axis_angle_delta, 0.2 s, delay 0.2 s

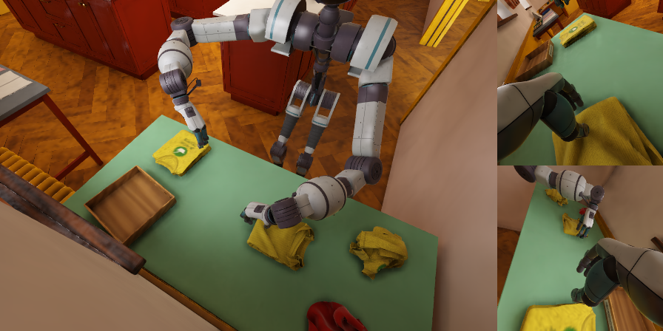R 610 -310 189, 1 1 -100, 50 87 1, 41, tips 21 27 153, 30 89 154, 6 89 154. L 767 77 43, 0 11 -99, -1 99 11, 44, tips 21 -26 153, 30 -90 154, 6 -90 154. Base. Camera 1123 200 974, -51 -26 -82, -49 87 2

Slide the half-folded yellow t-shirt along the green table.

right position: 0.0 0.0 0.0; gripper: 4.2; thumb: 0.0 0.0 0.0; middle: 0.0 0.1 0.0
left position: 0.1 0.2 -0.9; rotation: -0.29 0.64 -0.71 0.7; gripper: 4.4; thumb: 0.0 -0.1 0.0; index: 0.0 0.0 0.0; middle: 0.0 0.0 0.0
base: 0.0 0.0 0.0
